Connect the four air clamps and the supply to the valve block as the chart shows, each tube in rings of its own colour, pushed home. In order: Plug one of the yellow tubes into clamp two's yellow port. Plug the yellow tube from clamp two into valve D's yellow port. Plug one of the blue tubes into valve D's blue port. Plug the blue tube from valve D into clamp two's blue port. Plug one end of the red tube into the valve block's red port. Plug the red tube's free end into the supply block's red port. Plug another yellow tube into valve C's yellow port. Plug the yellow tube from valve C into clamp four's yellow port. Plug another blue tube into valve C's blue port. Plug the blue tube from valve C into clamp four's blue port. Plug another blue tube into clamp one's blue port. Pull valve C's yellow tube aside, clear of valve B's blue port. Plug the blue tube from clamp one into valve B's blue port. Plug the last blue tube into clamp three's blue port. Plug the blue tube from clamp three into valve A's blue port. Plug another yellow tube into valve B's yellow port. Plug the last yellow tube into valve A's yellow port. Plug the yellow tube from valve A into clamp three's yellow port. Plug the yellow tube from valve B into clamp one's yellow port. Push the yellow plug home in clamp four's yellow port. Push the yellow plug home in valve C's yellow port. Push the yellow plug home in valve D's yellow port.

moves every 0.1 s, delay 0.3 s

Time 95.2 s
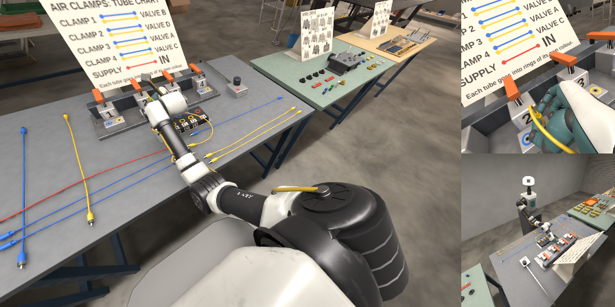C555 R419606389418556514514497599003t517534606i518558608m506545562r490543556l478542550e491610292

R500510498t501512494i502488493
R500511498t501514493i503487492
R500510499t500516492i503485491
Rt501518491i504483490
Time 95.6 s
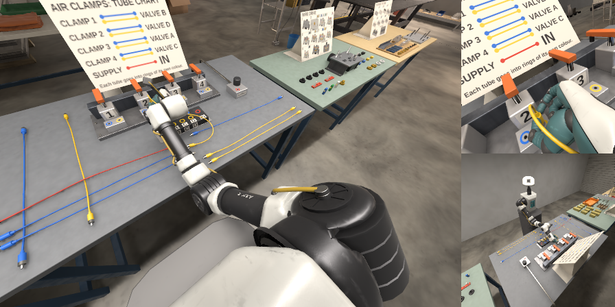C555 R418608390418555514514496599003t519534606i518558608m506545562r490543556l478542550e491610292

Rt500519489i504482488
Rt500520488i504481487
hold
R499503497
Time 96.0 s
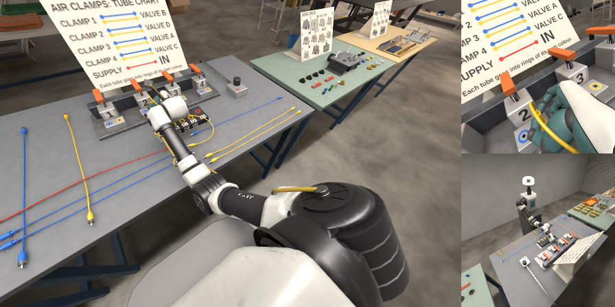C555 R418609390418555514514496599002t520535606i518558608m506545562r490543556l478542550e492611292

R498500497
R498499497
R498501497
R499503497
R499506497
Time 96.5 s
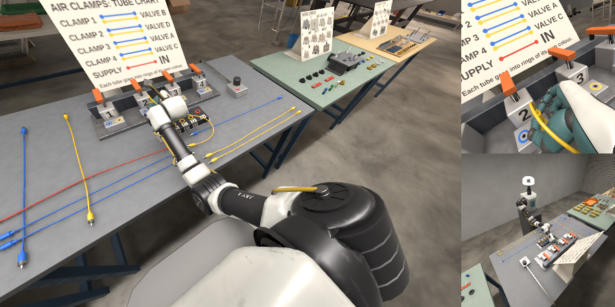C555 R418609390418555514514496599002t520535606i518558608m506545562r490543556l478542550e491611292

R499509497
R499512497
hold
hold
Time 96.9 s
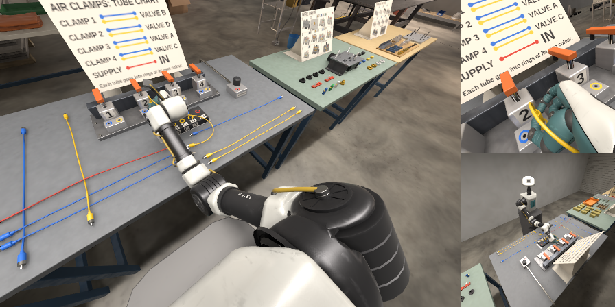C555 R418609390418555514514496599002t520535606i518558608m506545562r490543556l478542550e491611291

R499504497
R499500497
R499498497
R499497497
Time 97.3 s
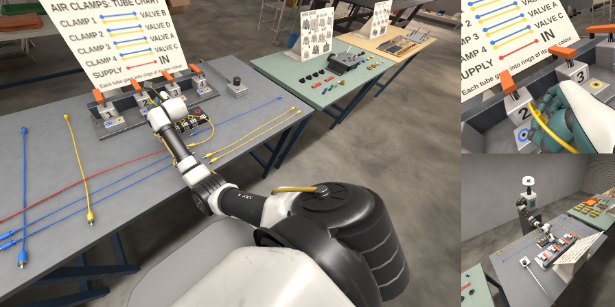C555 R418610390418555514514495599002t520535606i518558608m506545562r490543556l478542550e491611291

hold
hold
Rt501517490i504483489m500500501r500500501l500500501
Rt500508495i502492494m500499505r500500503
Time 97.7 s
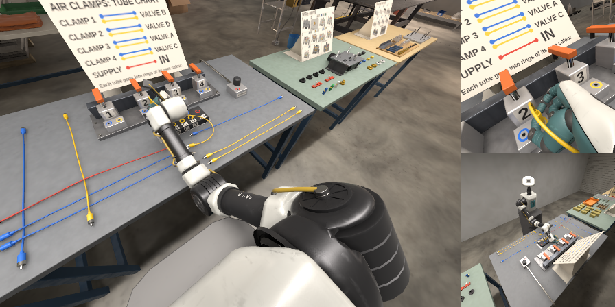C555 R418610389418556514514496599002t520535606i518558608m506545562r490543556l478542550e491611291

Rt499496499i500504498m500497508r501496506l501498505
Rt498492501i499508499m500499508r500497508l501497508
Rt498491502i499509500m500500506
Rt499494501m500500502r500500504
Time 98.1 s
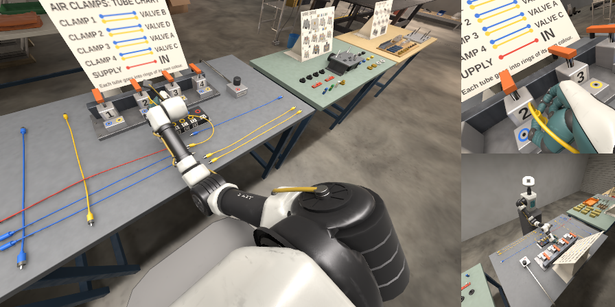C555 R418610389418556514514496599002t519535606i518558608m506545564r490543557l478542551e491611291

Rt500498500i500502501m500500503
Rt500500499i500499500
R502496499
R505494498
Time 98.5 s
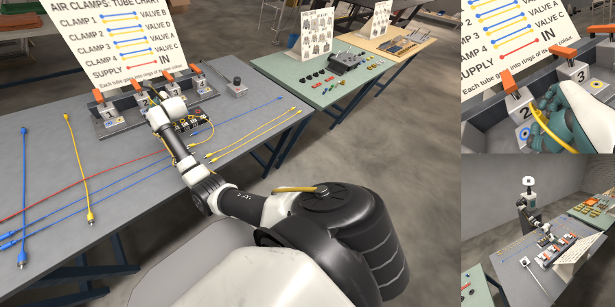C555 R418610389418556514514497599014t517527607i517567607m506543572r490540565l478539559e491611291

R509491497
R513489496
R518485496
R524482495
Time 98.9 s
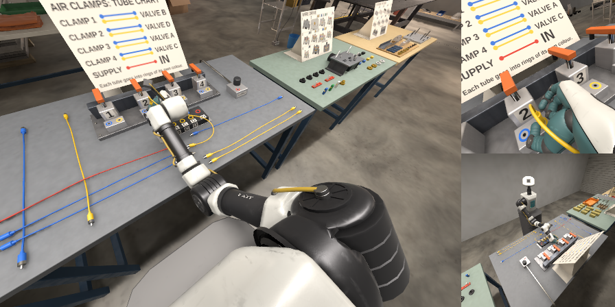C555 R419609389418555514514496599013t517527606i517567608m506543574r490540566l479539559e492611291

R528479494
R530477493
R529474491501498500500
R525472486502497501500
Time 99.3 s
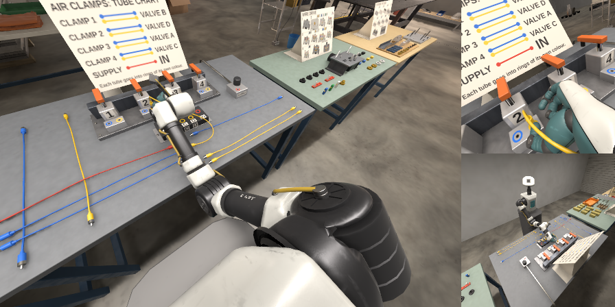C555 R427604388418555514514497599013t517527606i517567608m506543574r490540566l479539559e495613291

R525472477501494500500
R528476465501491498500
R532488455500489494500
R532506448498487489500
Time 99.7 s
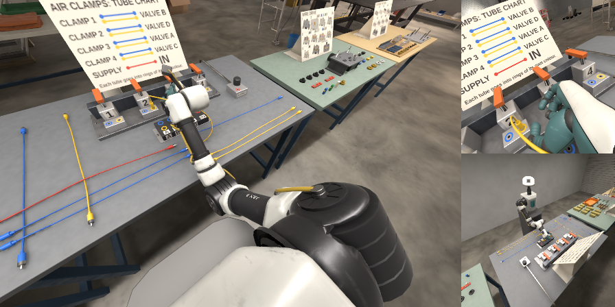C555 R438594384417555513513495599013t517527606i517567608m506543574r490540566l479539559e501616292

R527525449497485484500
R520539454498485481500
R521544466499485481500
R528541482501485483500
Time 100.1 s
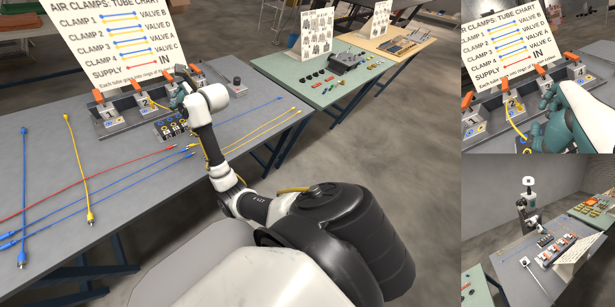C555 R451590367421561502498495600013t517527606i517567608m506543574r490540566l479539559e510621290

R536531494503487486500
R538519498503491490500
R533509495501494494500
R525504491500495496500
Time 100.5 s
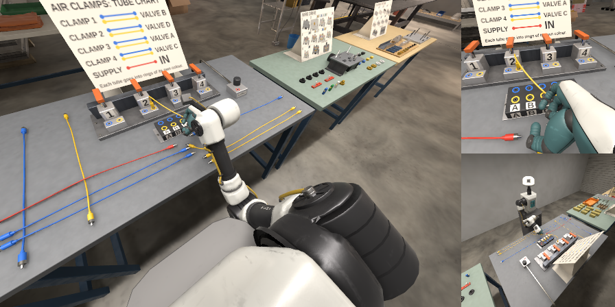C555 R462608353440579487477499597013t517527606i517567608m506543574r490540566l479539559e522627284

R516502491500496497500
R507500495500498498500
R501499498
hold
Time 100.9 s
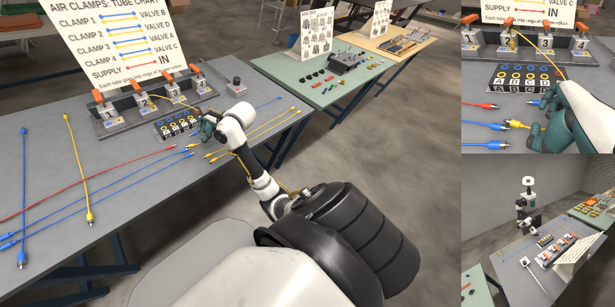C555 R476614351451585483467499594013t517527606i517567608m506543574r490540566l479539559e548625288

hold
hold
R490501495
R481505492
